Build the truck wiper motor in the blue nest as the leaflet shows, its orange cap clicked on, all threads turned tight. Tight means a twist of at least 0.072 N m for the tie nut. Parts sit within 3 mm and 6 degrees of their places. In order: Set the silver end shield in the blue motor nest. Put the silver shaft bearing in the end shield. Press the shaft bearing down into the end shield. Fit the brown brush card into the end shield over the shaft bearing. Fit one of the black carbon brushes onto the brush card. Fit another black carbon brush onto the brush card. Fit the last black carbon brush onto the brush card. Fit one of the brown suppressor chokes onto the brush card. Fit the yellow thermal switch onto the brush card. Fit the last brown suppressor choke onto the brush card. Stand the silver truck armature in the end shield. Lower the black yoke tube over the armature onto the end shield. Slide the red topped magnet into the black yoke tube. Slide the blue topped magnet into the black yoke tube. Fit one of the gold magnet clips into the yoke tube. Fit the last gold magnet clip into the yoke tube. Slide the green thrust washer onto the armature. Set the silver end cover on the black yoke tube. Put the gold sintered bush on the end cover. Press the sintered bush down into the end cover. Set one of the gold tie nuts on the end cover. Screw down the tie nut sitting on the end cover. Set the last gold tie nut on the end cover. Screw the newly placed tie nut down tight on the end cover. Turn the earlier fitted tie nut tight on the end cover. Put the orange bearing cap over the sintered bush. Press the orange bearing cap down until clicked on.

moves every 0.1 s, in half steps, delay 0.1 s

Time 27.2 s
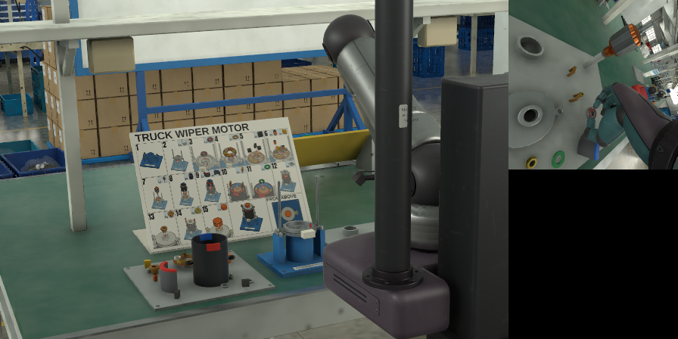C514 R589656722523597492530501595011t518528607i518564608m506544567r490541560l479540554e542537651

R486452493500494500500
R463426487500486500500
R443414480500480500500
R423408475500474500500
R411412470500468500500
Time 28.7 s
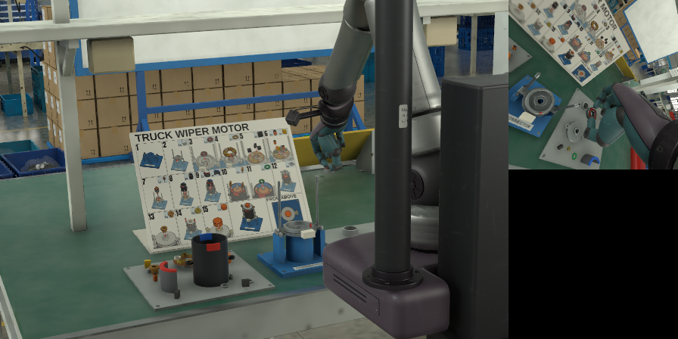C514 R535613706523597508463501593011t517528607i518564607m506544568r490541560l478540554e550506610

R418488472500470500500
R438508477501476502500
R465538487
R486566493
R497594497500498500500
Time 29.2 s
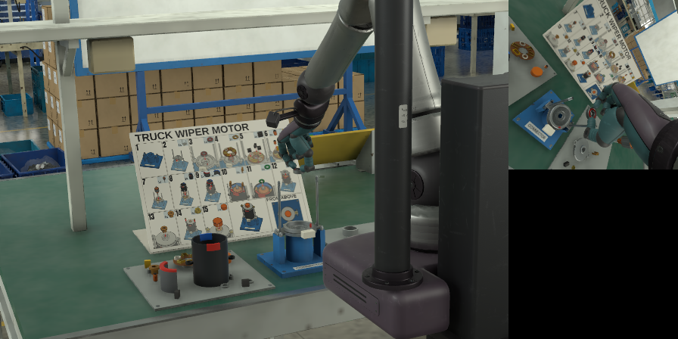C514 R519614701521597512447501584011t517528607i518564607m506544568r490541560l478540555e551506609

R501610498
R503608497
R504594499501500502500
R504570499
R502548499
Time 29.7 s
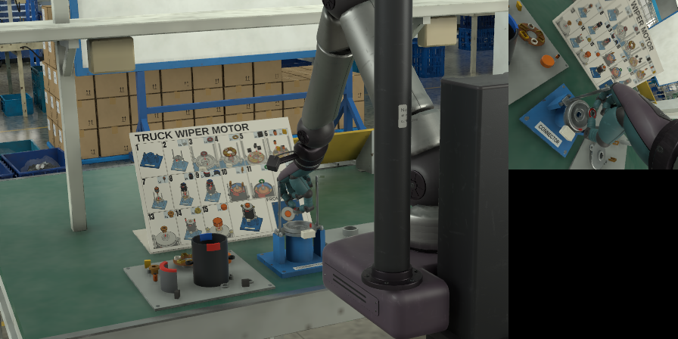C514 R519637701521597512446501584011t517528607i518564607m506544568r490541560l478540555e539514620

R501526498
hold
R504502499
hold
hold
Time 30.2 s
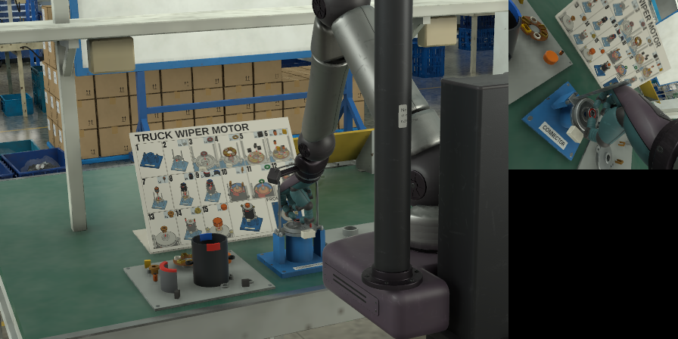C514 R519642701521597512446501584011t517528607i518564607m506544568r490541560l478540555e535517624

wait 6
R502502499
R502506501
R502508501
R502508499
R502506499
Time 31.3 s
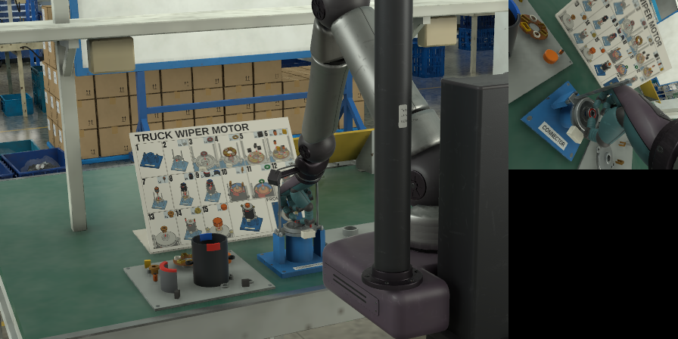C514 R519643701521597512446501584011t517528607i518564607m506544568r490541560l478540555e535518625

R502504499
R502502499
hold
R501500498
R501500498
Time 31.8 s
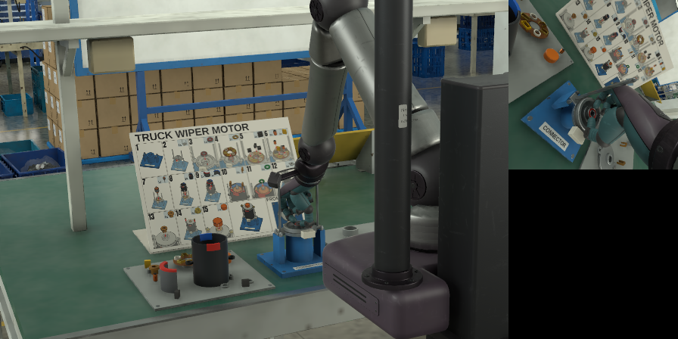C514 R519644701521597513446501584011t517528607i518564607m506544568r490541560l478540555e534519626

hold
R503500497
R504500499
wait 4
Ri500499500
R502500499t499500500i500499500
Rt500498500i500502500
Rt500496500i500503500
Rt500497500
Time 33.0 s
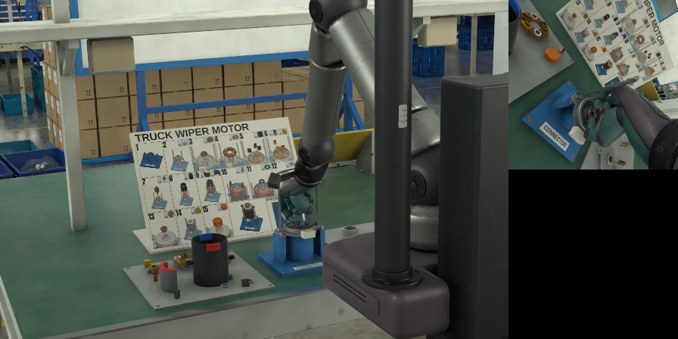C514 R519644701521597512446501584013t517527607i518565607m506544568r490541560l478540555e534519626

Rt500499500i500502500m500500502r500500502l500500502
Rm500500503
hold
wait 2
Rt500505500i500496501m500499504r500499504l501499503
hold
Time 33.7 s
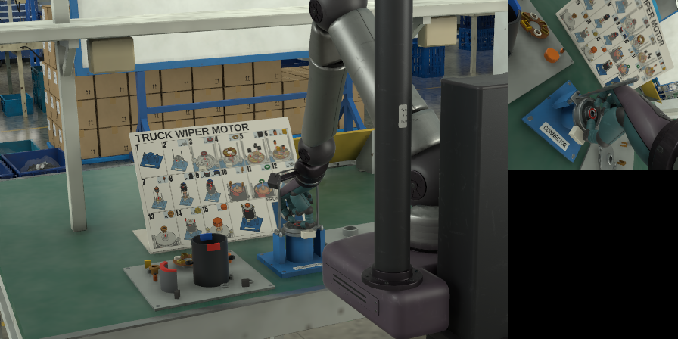C514 R519644701521597512446501584016t517525607i518568607m506544571r490541562l478540557e534519626

Ri500495500
Rt500499499i500499499
Rt500502498i500497498m500500498r500500499l500500499
Ri501497498m500500497r500500497l501500497
Rt501504499i501496499m500500497
Rm500500497r500500497l501501497
R501500498m500500497r500500497
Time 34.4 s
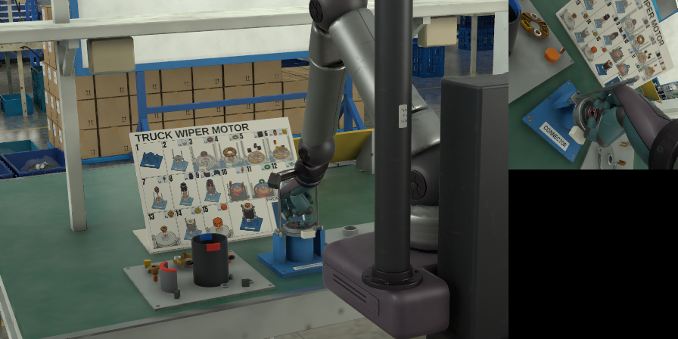C514 R519644701521597513446501584010t517528606i518564607m506543572r490540563l479539557e534519626

R503500495m500500497l500500498
Rm500500497r500501497l500500498
hold
Rm500500497r500501498l500501498
hold
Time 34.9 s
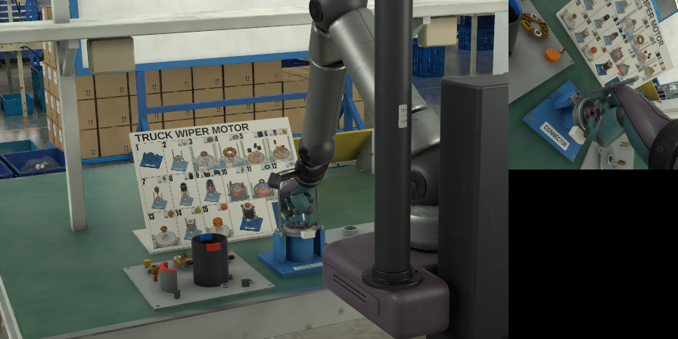C514 R519644701521597513446500584010t517529607i518564608m506543566r490541559l478540553e534519626

hold
Rt500502499i500498499
Rt500499500i500499500m500500501l500500501
R501500498t500498500i500502500
Rt500496501i500504500
Rt500497500i500503500
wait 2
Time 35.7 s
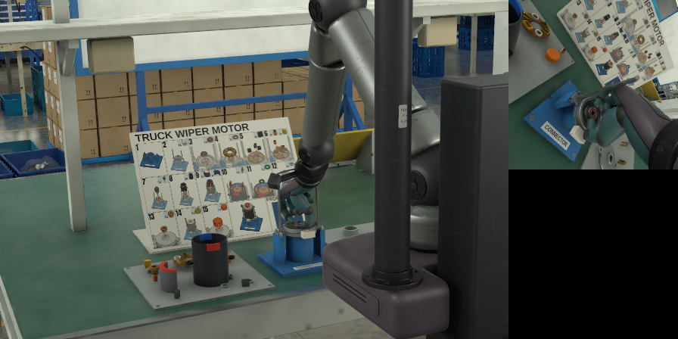C514 R519644700521597512446501584015t517525607i518568608m506543566r490541558l478540553e534519626

Ri500501500
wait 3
R502500501t501505500i500496500m500500508r500499508l501499506
Rt500505500i500495500
Ri500495500
R502498499t500499500i499500500
Rt500501499i500498499r500500499
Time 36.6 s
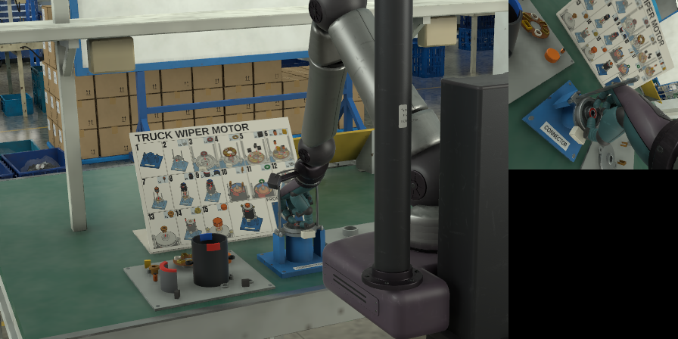C514 R519644701521597513446501584011t517528607i517565608m506543574r490540566l479539559e534519626

Rt500502498i501497498m500500497r500500497l500500497
Rl501500497
R501498498t500504498i501496499m500500497r500500497
Rm500500497r500500497l501501498
R501498496t500503499m500500497l500500498
Rm500500497r500500497l500500498
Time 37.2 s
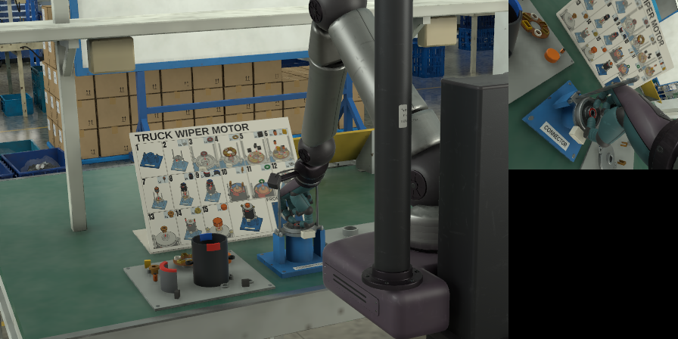C514 R519644701521597513446501584010t518529606i518565607m506543570r490540562l479540556e534519626

Rm500500497l500500498
hold
Rm500501498r500501499l500501499
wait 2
Rt500502499i500498499
Rt501500500i500499500m500499501
Rt500498500i500502500r500499500
Rt500496501i500504500
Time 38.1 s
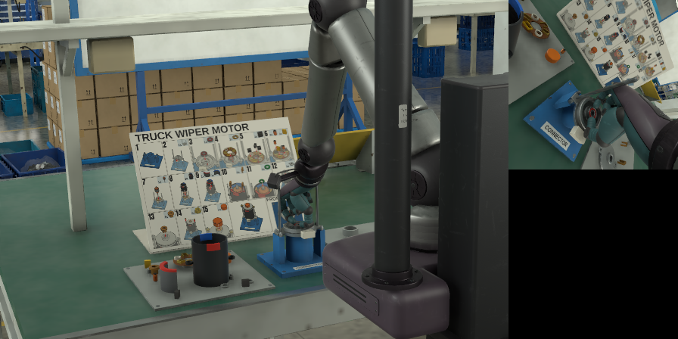C514 R519644700521597512446501584011t517529607i518565608m506544565r490541559l478541553e534519625

Rt500497500
Rt499499500m500500503r500500503l500499502
hold
Rr500500502l500499502
Rm500500501r500500501
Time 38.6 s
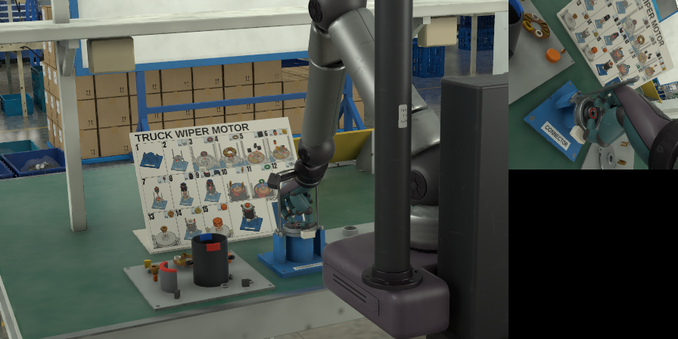C514 R519644700521597512446501584015t517526607i518568608m506543568r490540561l478540554e534519625

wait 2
R502494499
R504488499
R504488499m500500502r500500501l501500501
R506492498i499500500m500500503r500500502l501500502
R506498498m500500504l501499502
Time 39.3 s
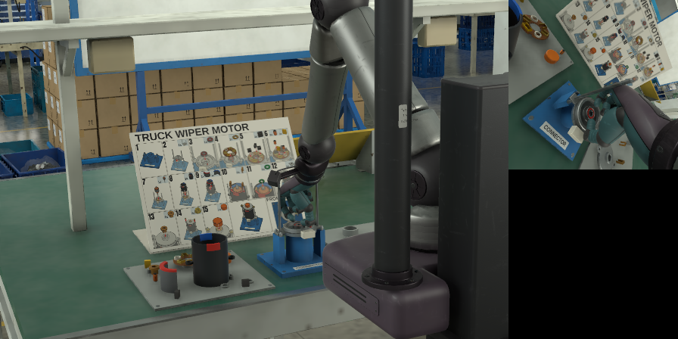C514 R519643700521597513446501584015t517525607i518569608m506543570r490540562l479539556e535518625

Rr500500502l500500502
Rm500500502r500500502l500500502
Rt501505499i501495500r500501502l500500502
hold
Rt501504500i501495500
Ri500496500
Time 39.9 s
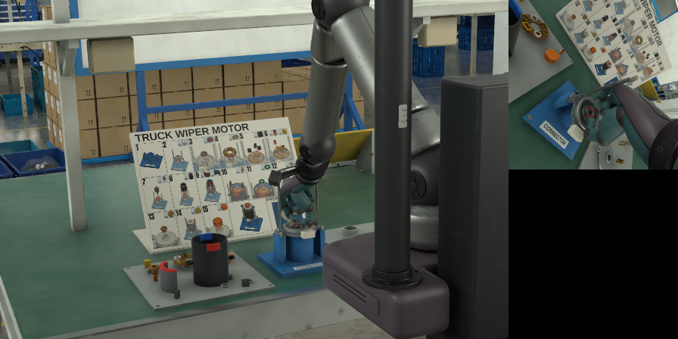C514 R520643700521597512446501584010t517529606i518565608m506543574r491540566l479539559e535518625

Rt500501500
Rt500502500
Rt500499499i500498499
Rt500502498i501496498m500500498r499500498l500501498
Rt500500499i500499500m500501500r499500500l500501500
Rt500503499i500498499m500501499r500500499l500500499
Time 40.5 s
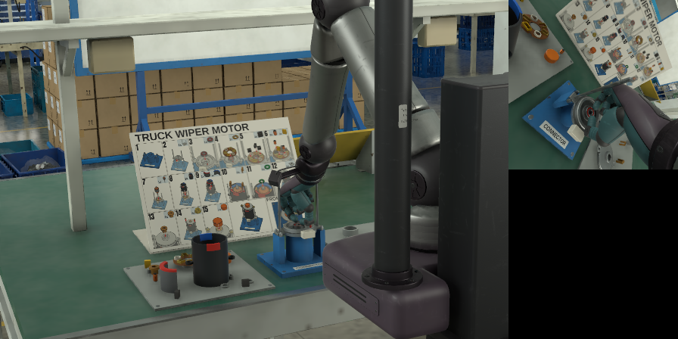C514 R520643700521597512446501584005t518532606i518560607m506543573r490541565l479539559e535518625

Rt500501501i500502501m500500502r500500501l500499501
Ri500502501
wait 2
R502500499
R502502499
R502504499
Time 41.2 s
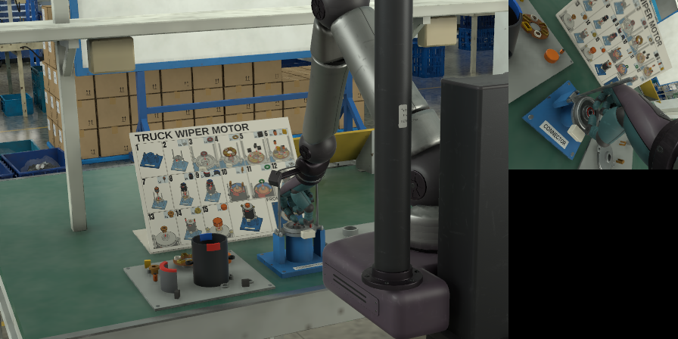C514 R520643700521597512446501584004t518533606i518561608m507543575r490540566l478539559e535518625

R502506499
R501508498
R503510497
R502498499i499501501
R501498498t500499501
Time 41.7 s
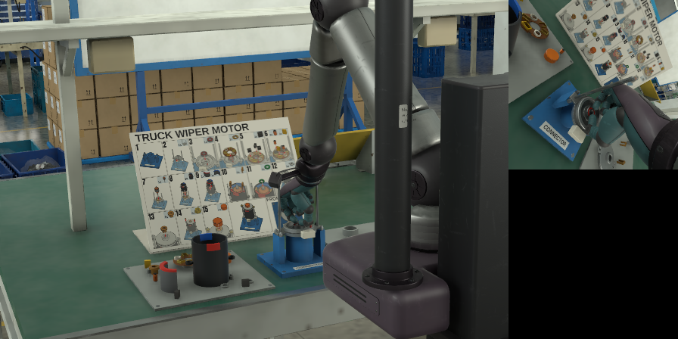C514 R519644701520597513446500584003t517534605i518560607m507543575r490540566l478539559e534518625

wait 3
R504500499
hold
R504502499
R503506497
R503510497
R503514497
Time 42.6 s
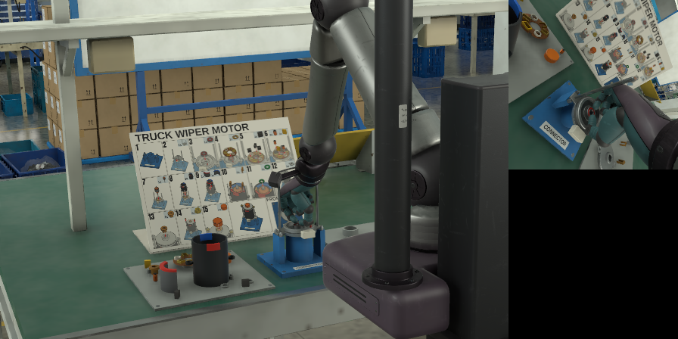C514 R519643701520597513446500584004t517533606i518561607m507543575r490540566l478539559e535518625

Ri499500501
Rt501499502
R503510497
Ri499501502
Ri499501503
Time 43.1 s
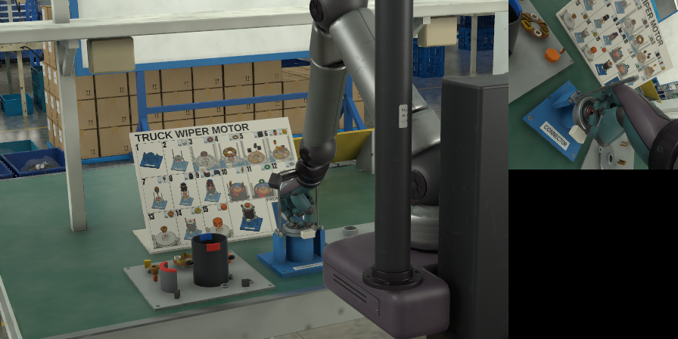C514 R519644701520597513446500584003t517534606i518560607m507543575r490540566l478539559e534519626

hold
R503508497i499502503
R503502495t501498502
R503494495t501493502i499508503
R503484495t500489502i498512502
R501472498t500490501i498512502
R502456499t499497498i499505499
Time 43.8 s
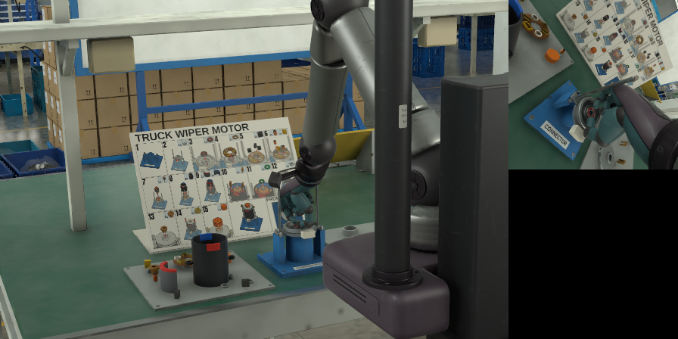C514 R519643700520597512446501584013t518527608i517567609m507543575r490540566l478539559e535518625

R502444499t499501498i500498498
R504438499
R502438499t500502500
R502448499t500501500i500499500
R502460499
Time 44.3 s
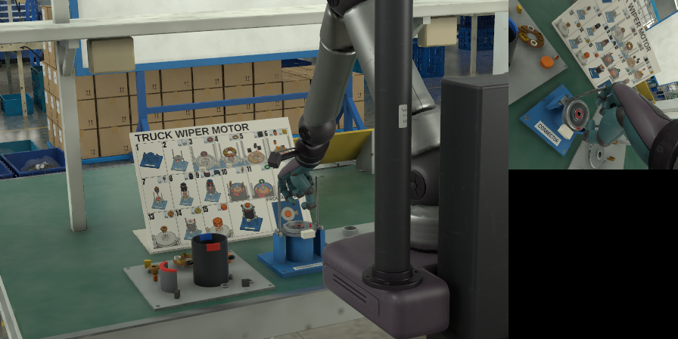C514 R519632700521597513446501584017t517525606i517569608m507543575r490540566l478539559e541512619

R502476499
hold
hold
hold
hold
Rt500498504i499503505
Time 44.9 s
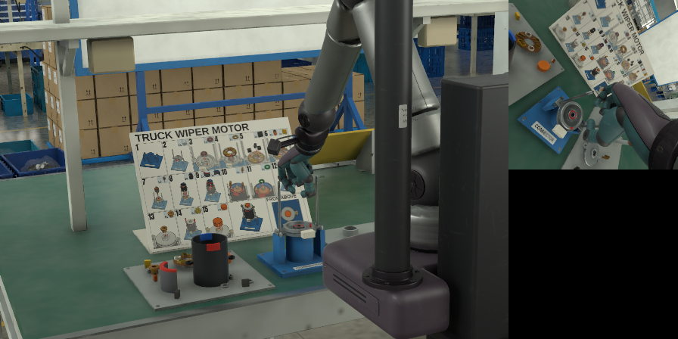C514 R519626700521597512446501584016t517525606i517569608m507543575r490540566l478539559e545510616

Rt501490513i498513514
Rt501476517i498527516
Rt499470512i500529509
Rt499475503i501517501
Rt498487498i501508498
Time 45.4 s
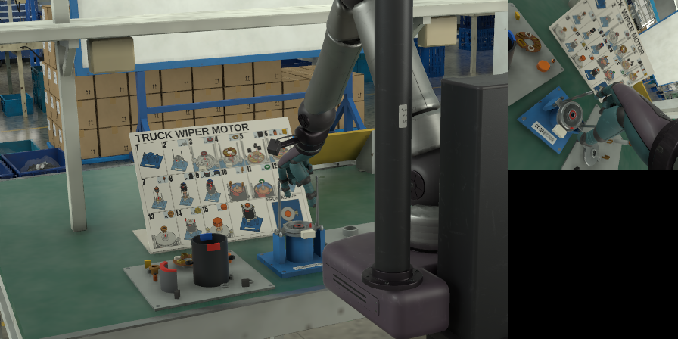C514 R519626700521597512446501584060t517497625i515601625m507543575r490540566l478539559e545510616

Rt498494498
hold
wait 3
R501484498t500506501i499498500
R499466498500502500500t500518502i499489500
R491444498500506500500i500491500
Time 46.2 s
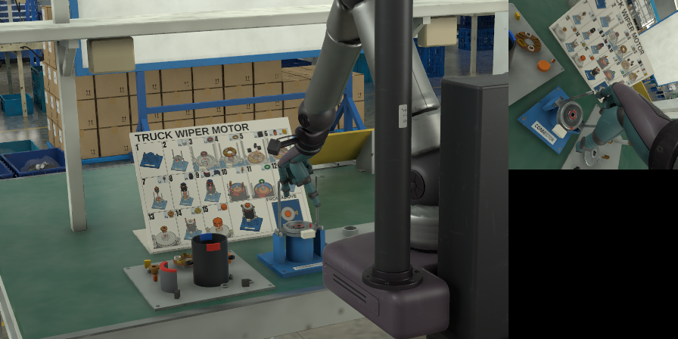C514 R519626700521597512446501584067t515489623i515599626m507543575r490540566l478539559e545510616

R482432496499510502500t500513501i500494499
R466434497497518505500t500512500i500492499
R453444496498526507500t500511500i500490500
R434466495496536509500t500510500i500489500
R421484492497544511500t500509500i500488500
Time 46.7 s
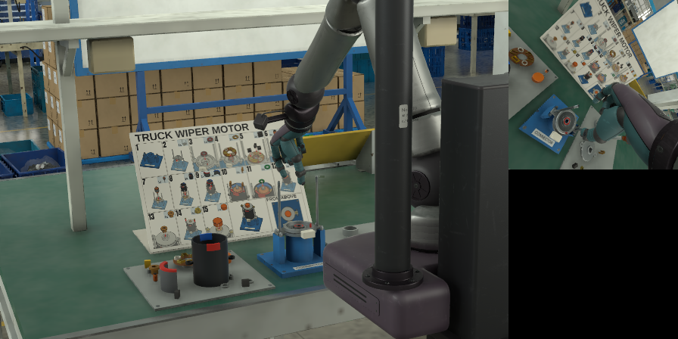C514 R514613700519598509455501589035t515513625i515583625m507543575r490540566l478539559e544507607

R413504490497548511500t500509500i500488500
R411518491499548513500t500508500i500494500
R413530490501548512500t500504500i500495500
R416538489501548512500t500502499i500496499
R419544491501546512500t501506498i501491498m500500498r500500498l501501498
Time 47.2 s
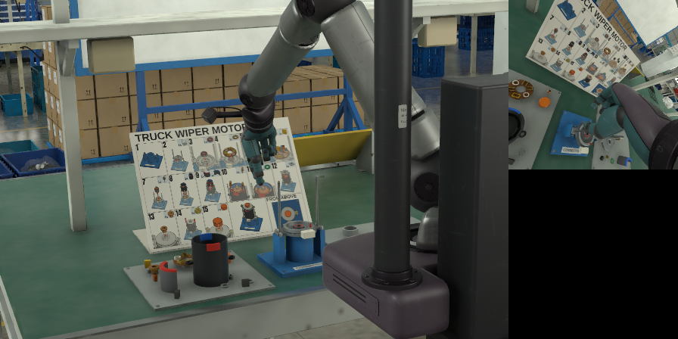C514 R494614698512599501489500599016t515525625i515569626m507543575r490540566l478539559e524514602

R419550491502546514500t500501500i500499500m499500500r500500501l501500500
R421554492503544512500i500502501r500500501l500500501
R425556489505542511500m500500501l500500501
R427558491505542511500
R429562490505540511500
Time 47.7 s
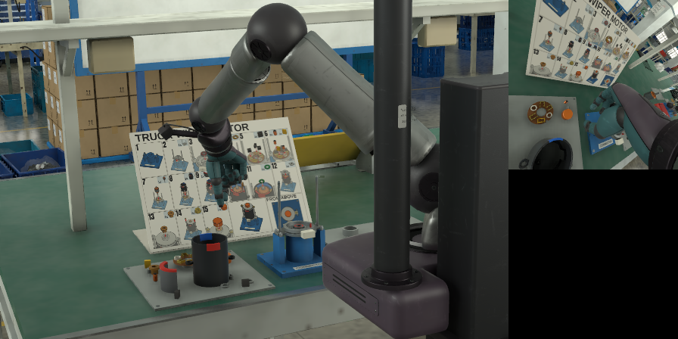C514 R475626696503600500524499597013t515527625i515567626m506543574r490540566l479539560e505530599

R431566491505538509500
R433568491505536509500
R442566491504534507500
R450562493504528507500
R464556495503522505500
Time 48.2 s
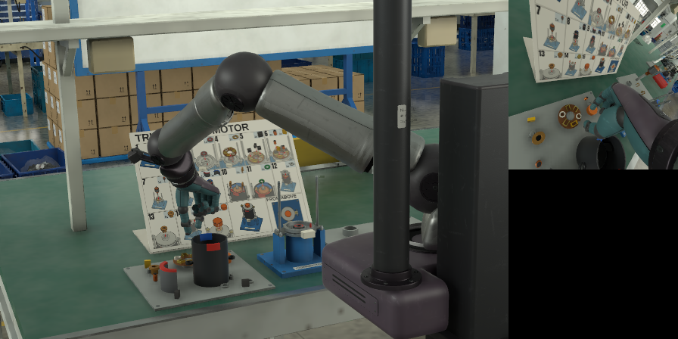C514 R459641694497600504552498586014t515526625i515567626m506543574r490540566l479539560e491549599

R474548497503516505500
R485538498
R493526498501504502500
R499514498
hold
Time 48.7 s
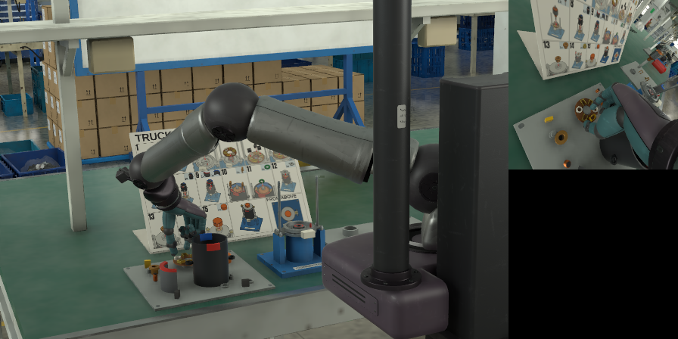C514 R453651693495600506561498579014t515526625i515567626m506543574r490540566l479539560e487561601

R502500499
hold
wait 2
R503510497
R503524495
R503532495
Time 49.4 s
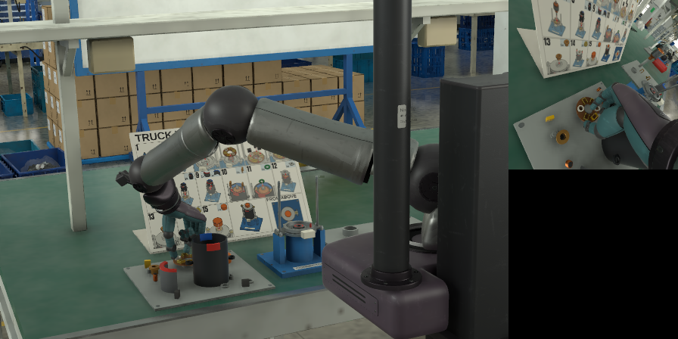C514 R453653693494600506562498579014t515526625i515567626m506543574r490540566l479539560e487562602

R501530498
R502518499
Rt500507500i500495500
hold
Rt500506500i500495500
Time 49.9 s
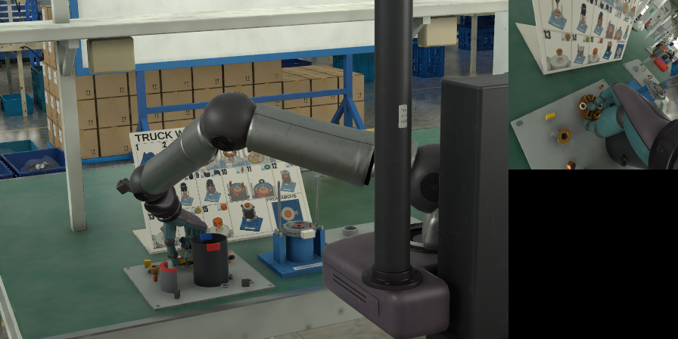C514 R453657693495600507562498579009t515530625i515565626m506543574r490540566l479539560e486565602

R501510496498500501500t500505500i501494500
Rt500505500i501494500
Rt500500499i501493499
Rt500505498i501494498r500500499
Rt501510497i502489497m500500498r500500498l500500498
Rt501515496i502486495m500500497r500500497
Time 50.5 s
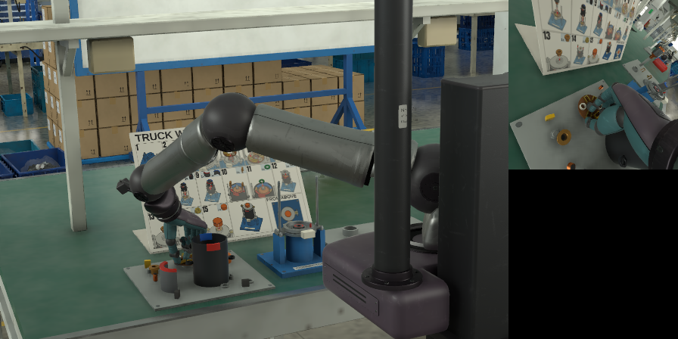C514 R453657693495600508562497579003t515534624i516561626m506543574r490540566l479539559e486565602

Rt501515495i502485495m500500497r500500497l501500497
Rm500500497r500500497
Rt501510497i501491497m500500497r500500497l501501498
R502500499t500502500i500499500m500500497r500500497l500500498
R502490499t501502499i500498499m500500497l500500498
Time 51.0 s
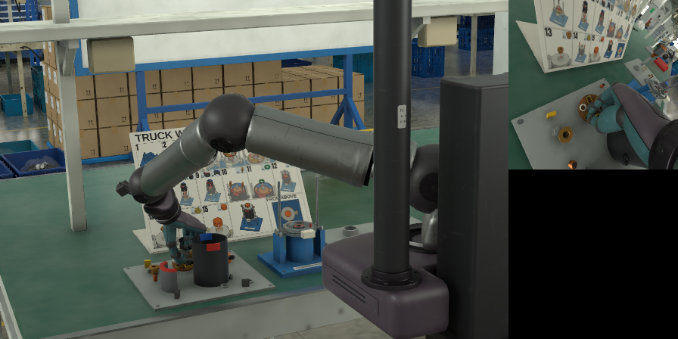C514 R453658693495600507562498579000t515542622i517553623m507543569r490540561l479540555e486565602

R502480499t501504499i501496499m500500497r500501498l500501498
R502466499t501506498i501494498m500500497
R504462499t501507498i501493498m500501498r500501498l500501498
R504470499t500497501i499503501m500500508r500499507l500498506
Rt500496502i499504502
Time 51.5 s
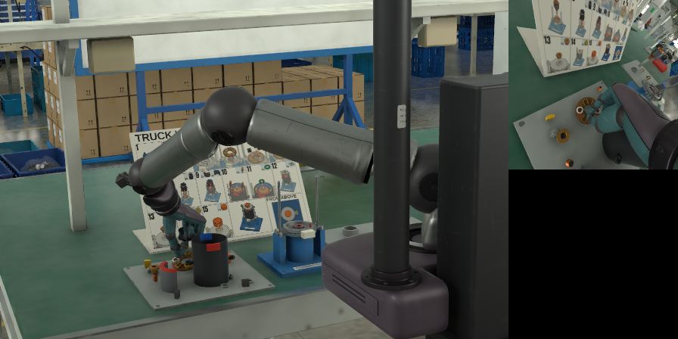C514 R453653693495600506562498579000t515542623i517553624m507544566r490541559l479541553e487562601

Rt500499500i500501500
R501498498t500498501i500501501
R502498499t500489500i499509500
Rt500487501i499512501
Ri499509500
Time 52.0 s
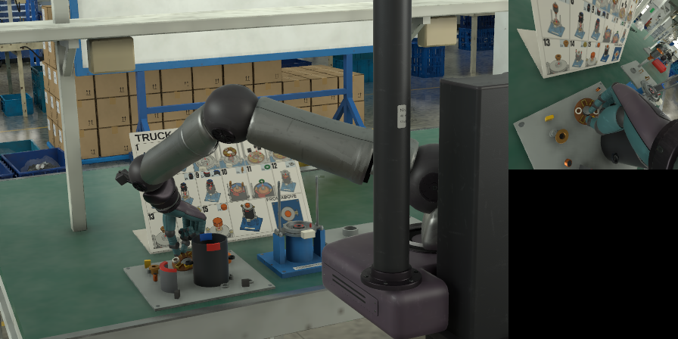C514 R453652693495600506562498579004t515533624i516561625m507544574r490540566l478539559e487561601

hold
hold
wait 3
R496508493502510499500
R491518488502518499500
R489526489502516499500
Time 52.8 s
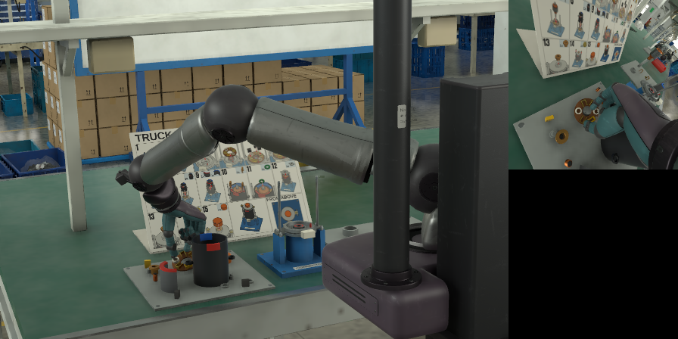C514 R453652693495600507563498578014t515527625i515567626m507544574r490540566l478539559e487562601

R497526495
R501518498
hold
hold
Rt500507500i500495500
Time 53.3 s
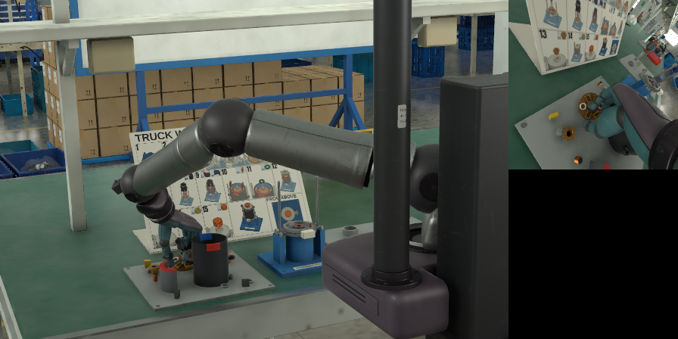C514 R451657691496600508568497573014t515527625i515567625m507544574r490540566l478539559e485567602

hold
Rt500506500i501494500
R502500499t500505500i501494500
Rt500505500i501494500
Rt500503499i500497499
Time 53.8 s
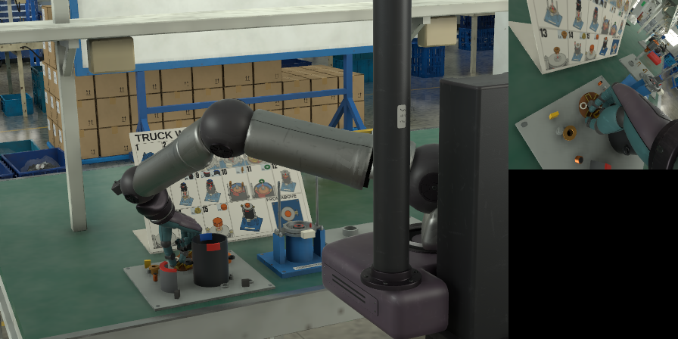C514 R451657691496600508568497573002t515535625i516560626m507544574r490540566l478539559e485567602

Rt501507498i501492498m500500499r500500499l501501499
Rt500503499i500497499m499500500r500501500l500501500
Rt500507498i501493498m500500498r500501498l500500499
Rt501510496i502490496m500500497r500500497l500500497
Rt501511496i502489496m500500497r500500497
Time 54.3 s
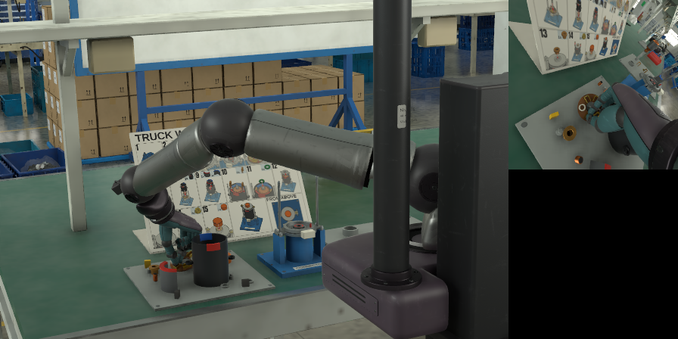C514 R451657691496600508568497573000t515541623i517553624m506544573r490541564l478539558e485567602

Rt499496501i499503501m500500502r500500502l500500502
R502496499i499504502r500500502l500500502
R502488499r500500502
R502476499i500501500m500500501r500500501l501500501
R504466499
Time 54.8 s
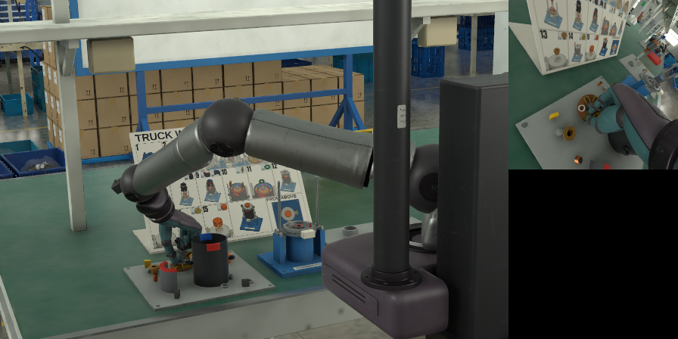C514 R451656692496600508568497573000t515538624i516556626m506544574r490540565l478539558e485567602

R504462499l500500501
R503472497
R501484498
hold
hold
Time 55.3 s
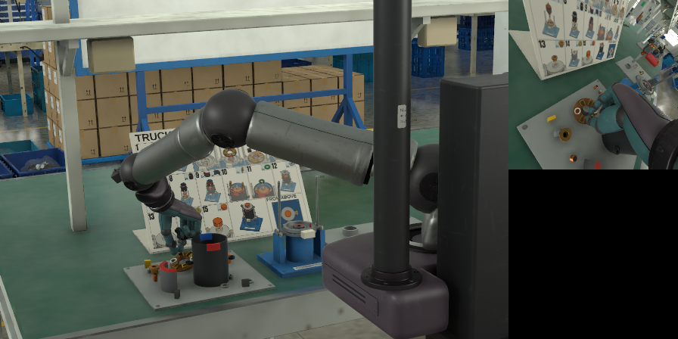C514 R451651691496600508568497573000t515538624i516556625m506544574r490540566l478539560e486563601

hold
Rt500493500i499507500
Rt500488500i499512500
Ri499510500
hold
hold
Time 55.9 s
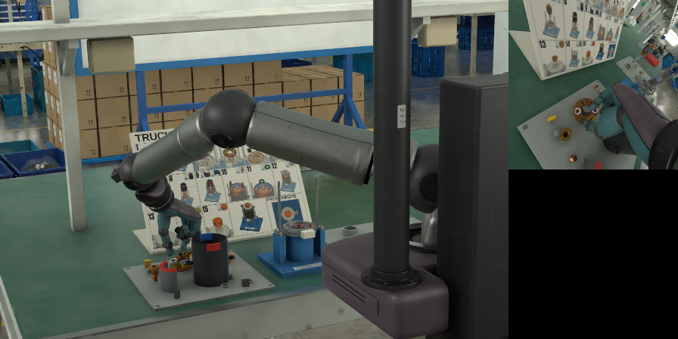C514 R451651691496600508568497573013t515527624i515566625m506544574r490540566l478539560e486563601

hold
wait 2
R496512499500512500500
R491526498500522500500
R491536498500520500500
R497534497
